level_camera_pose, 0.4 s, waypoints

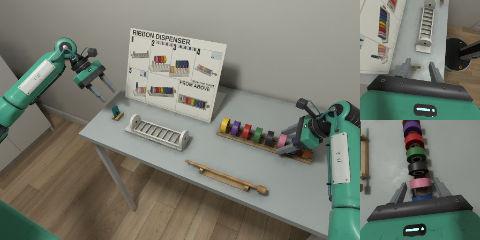R 294 657 486, -52 81 27, 45 0 89, 74. L -327 562 685, 53 80 -27, -46 0 -89, 50. Base. Camera 695, -6 73 68, 100 9 0
R574664371448581527545500589074 L418641421553580473454500411050 B500500500

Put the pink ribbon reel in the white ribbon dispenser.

R574665371448581527545500589045
